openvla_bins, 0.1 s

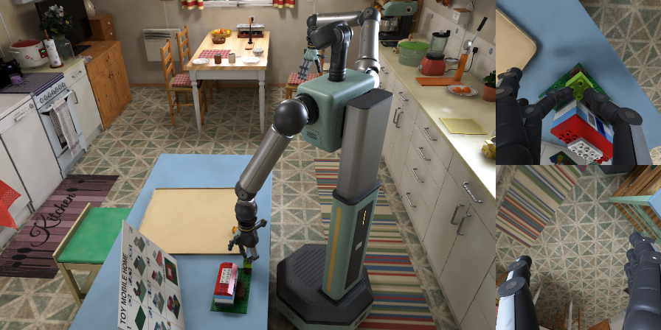R 364 -528 2048, 3 83 56, -76 38 -53, 126, tips 0 -75 145, 23 74 147, 0 74 147, -23 74 147. L -1 343 1324, 2 84 55, 62 42 -66, 14, tips 0 16 145, 23 -79 145, 0 -15 146, -23 -79 145. Base. Camera 1112, -3 -83 -56

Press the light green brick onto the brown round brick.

128 128 128 128 128 128 255 128 128 128 128 128 128 128 128 128 128 128 128 128 128 128 128 128 128 0 128 128 128 128 128 128 128 128 128 128 128 128 128 128 128
